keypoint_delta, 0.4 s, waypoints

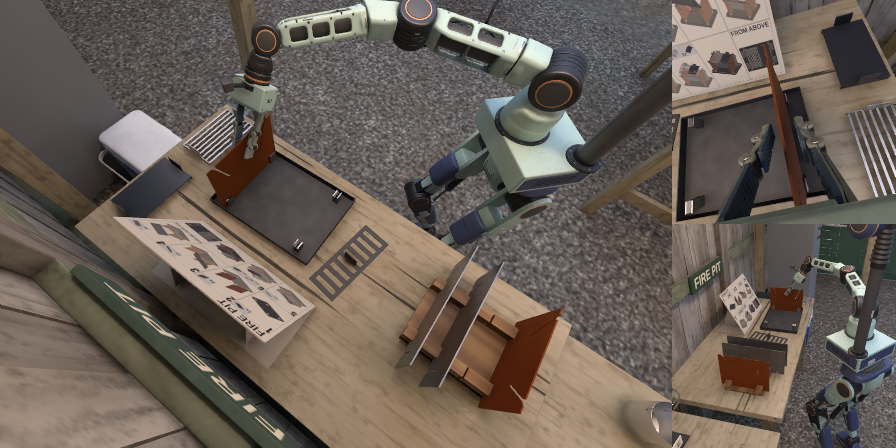R -215 743 590, -29 84 -46, -84 1 54, 33. Base. Camera 906, 5 90 44, 100 -6 0

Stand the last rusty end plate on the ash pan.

R515444510497500501497499502
